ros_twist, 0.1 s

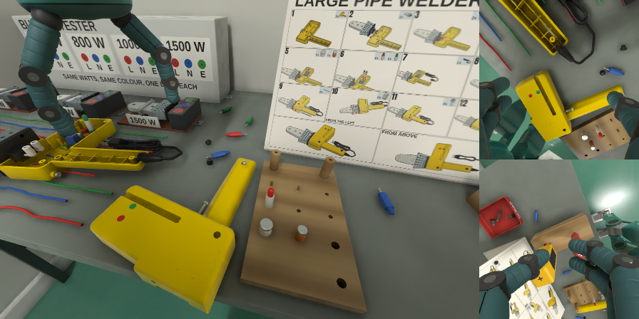R 347 -390 289, 1 0 -100, -93 37 -1, 21, tips 0 -19 145, 12 19 146, -12 19 147. L 375 216 149, -1 0 -100, 80 -60 0, 110, tips 0 64 146, 12 -63 147, -12 -63 147. Base. Head 14 40. Camera 191 20 246, 75 18 -64, 23 -97 0

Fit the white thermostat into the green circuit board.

right_twist: {linear: {x: -0.002, y: 0.001, z: 0.004}, angular: {x: 0.02, y: -0.04, z: -0.82}}
right_gripper: {position: 0.021}
right_thumb: {thumb_x: 0.000, thumb_y: 0.000, thumb_z: 0.000}
right_index: {index_x: 0.000, index_y: 0.000, index_z: 0.000}
right_middle: {middle_x: 0.000, middle_y: 0.000, middle_z: 0.000}
left_twist: {linear: {x: 0.000, y: 0.000, z: 0.000}, angular: {x: 0.00, y: 0.00, z: 0.00}}
left_gripper: {position: 0.109}
left_thumb: {thumb_x: 0.000, thumb_y: 0.000, thumb_z: 0.000}
left_index: {index_x: 0.000, index_y: 0.000, index_z: 0.000}
left_middle: {middle_x: 0.000, middle_y: 0.000, middle_z: 0.000}
cmd_vel: {linear: {x: 0.000, y: 0.000}, angular: {z: 0.00}}
head: {pan: 0.00, tilt: 0.00}
